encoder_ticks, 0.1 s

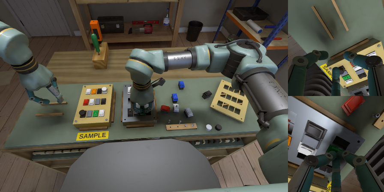R joints 84 17 -92 111 -131 107 60, 411 -18 83, 0 0 -100, -100 1 0, 0, tips 0 -7 147, 6 5 147, -6 4 147. L joints 98 61 -98 112 -120 106 17, 445 325 148, 0 0 -100, 100 -1 0, 37, tips 0 27 146, 23 -14 147, -23 -14 147. Torso joints 324. Base. Head -4 52. Camera 98 -4 577, 61 -4 -79, -7 -100 0
3001,2246,997,3307,553,3265,2734,0,0,-7,147,6,5,147,-6,4,147,3159,2739,934,3320,678,3249,2242,37,0,27,146,23,-14,147,-23,-14,147,324,0,0,2048,2004,2641

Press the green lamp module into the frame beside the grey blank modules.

3022,2250,1009,3317,570,3279,2732,0,0,-7,146,4,3,145,-4,2,145,3161,2741,935,3325,677,3250,2243,37,0,26,146,22,-13,146,-23,-13,146,324,0,0,2048,2004,2641
